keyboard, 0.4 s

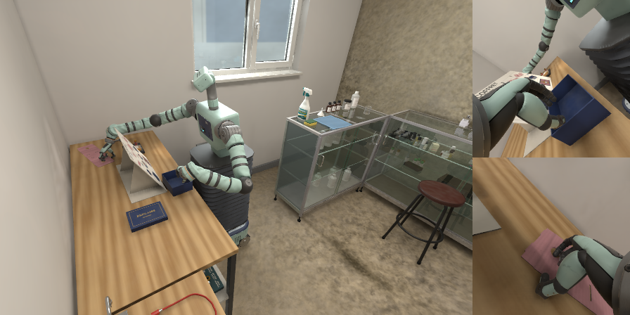R -821 867 1340, 17 98 -12, -65 1 -76, 24, tips 14 14 90, 13 65 91, 5 37 57. L -260 762 1025, -20 95 25, 57 32 -76, 30, tips 13 -18 104, 18 -61 105, 4 -60 105. Base. Camera 864, 2 51 86, 100 -5 0

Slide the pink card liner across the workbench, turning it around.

R> a4 r3 s6 k4 e6 l4 x15 middle 0 1 -1
